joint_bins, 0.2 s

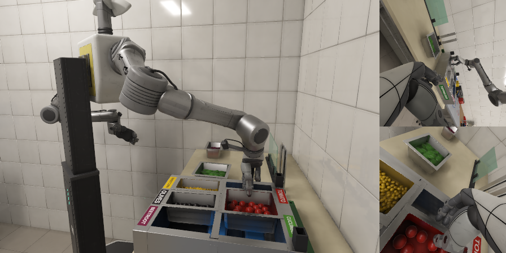R joints -35 68 12 102 86 -54 -51, 288 -661 103, -15 -19 -97, 76 61 -23, 26, tips 15 26 133, 28 68 135, 8 70 135, -11 45 65. L joints -38 28 -33 138 87 -60 33, 99 -16 214, -55 -80 24, -68 59 43, 104, tips 9 10 133, 25 -112 135, 6 -113 135, -11 -113 131. Torso joints 903. Base. Camera -319 -1154 490, 58 79 -21, 81 -59 -1

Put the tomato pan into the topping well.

127 122 138 121 148 126 107 76 128 130 128 127 130 128 128 128 128 128 127 131 128 128 128 128 128 128 128 255 128 128 128 128 128 128 128 128 128 128 128 128 128 128 128 128
